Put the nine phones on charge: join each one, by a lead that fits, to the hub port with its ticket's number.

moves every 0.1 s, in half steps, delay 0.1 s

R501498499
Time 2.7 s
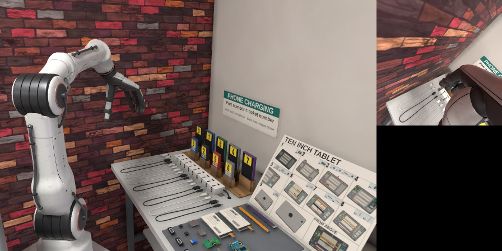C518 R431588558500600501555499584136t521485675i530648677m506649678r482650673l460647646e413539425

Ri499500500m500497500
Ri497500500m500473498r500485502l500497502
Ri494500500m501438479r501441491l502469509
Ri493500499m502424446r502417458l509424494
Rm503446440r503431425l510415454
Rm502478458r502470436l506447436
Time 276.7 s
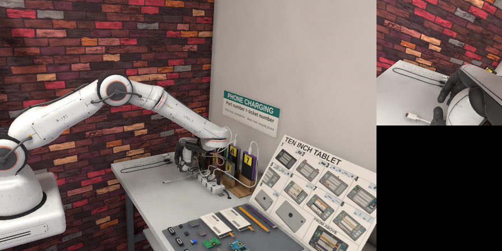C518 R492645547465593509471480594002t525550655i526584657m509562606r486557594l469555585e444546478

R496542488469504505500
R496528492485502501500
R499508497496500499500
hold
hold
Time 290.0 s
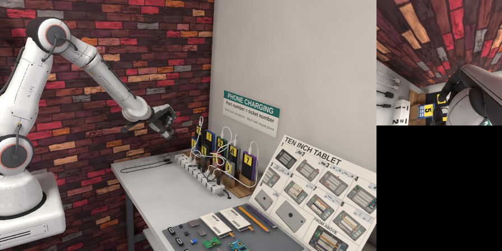C518 R481620581559577524499471596006t525547655i525587657m509561605r486557594l470556585e397507479

R467540422510536547500t501510496i502489495m500500497r500500497l500500497
R456542429512536548500t500501499i500498499m500501500r499500500l500500499
R444544440512534548500t501507497i501493497m500500498r500500498l500500498
R428548455511532550500t499496503i499505503m500500502r500500502l500500502
R416550468511532550500
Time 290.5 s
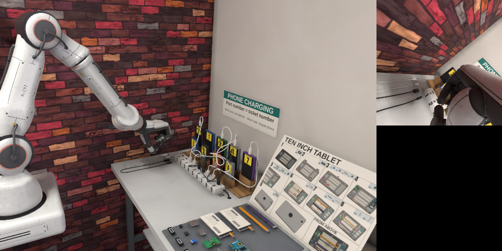C518 R468632563527594521542469586000t525554652i527578654m509562603r486557592l470556583e394504472

R409552475509530549500
R407550476507530549500
R407550476505532550500t500499500
R409552475503530547500
R428558481502524539500
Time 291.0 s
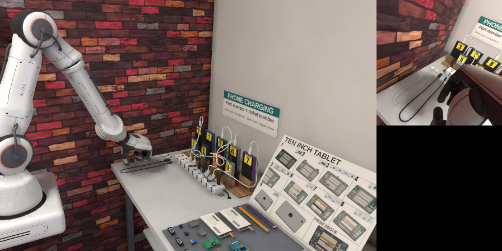C518 R439648557486595527577493564002t524549655i526584657m509562605r486557594l469556585e391503473

R450558486500516525500
R473538491500508513500
hold
hold
hold
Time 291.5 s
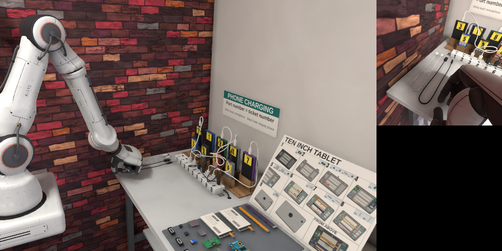C518 R431657555477593529582502558002t524549655i526584657m509562605r486557594l469556585e394506478

R487502521500508500500
R472508541500516500500
R469518543500516500500
R475524530500512500500
R487524515500508500500
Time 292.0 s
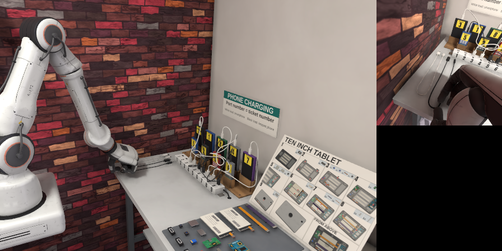C518 R426659563479593532587503549002t524549655i526584657m509562605r486557594l469556585e391507483

R496522505t500502500i500498500
R499514497t500506500i500495500
Rt500505500
Ri500496500
Rt499503500i500496500
